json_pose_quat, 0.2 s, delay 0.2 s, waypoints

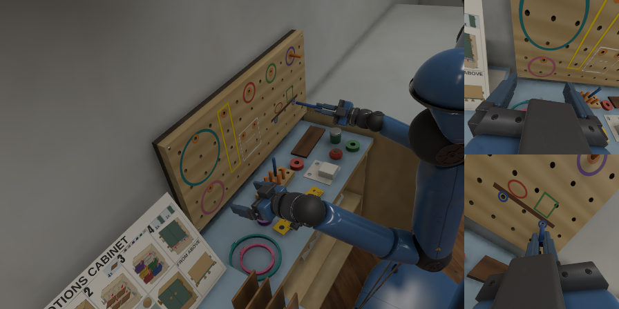R 558 -281 205, 99 8 9, -1 -69 72, 11. L 507 303 276, 93 -10 -35, -10 -99 0, 94. Base. Camera 37 819 1016, 53 -56 -64, -80 -57 -17
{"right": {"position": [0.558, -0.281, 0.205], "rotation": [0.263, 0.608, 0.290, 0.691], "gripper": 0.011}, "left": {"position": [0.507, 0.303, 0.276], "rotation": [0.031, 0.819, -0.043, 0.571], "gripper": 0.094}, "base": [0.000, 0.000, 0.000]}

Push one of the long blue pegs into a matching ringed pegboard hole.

{"right": {"position": [0.585, -0.281, 0.205], "gripper": 0.000}, "left": {"position": [0.507, 0.304, 0.276], "rotation": [0.030, 0.822, -0.043, 0.568]}}
